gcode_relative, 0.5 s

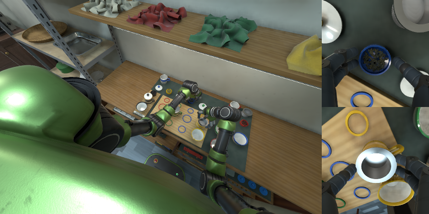R 497 -81 936, 0 0 -100, -41 -91 0, 64, tips 0 -41 146, 12 41 147, -12 41 147. L 669 57 878, 15 8 -99, 50 -87 0, 59, tips 0 39 145, 12 -38 147, -12 -37 147. Base. Camera 93 33 1630, 45 25 -86, 49 -87 0

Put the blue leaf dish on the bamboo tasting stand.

T1 G91 G1 X-0.4 Y0.4 Z1.4 A0.0 B0.0 C0.0 S81.1
T1 M100 (thumb) 0.0 -13.3 0.1
T1 M100 (index) 0.0 12.7 0.3
T1 M100 (middle) 0.0 12.7 0.4
T2 G91 G1 X0.0 Y0.0 Z0.0 A0.0 B0.0 C0.0 S33.3
T2 M100 (thumb) 0.0 -3.6 0.1
T2 M100 (index) 0.0 3.6 0.1
T2 M100 (middle) 0.0 3.4 0.1
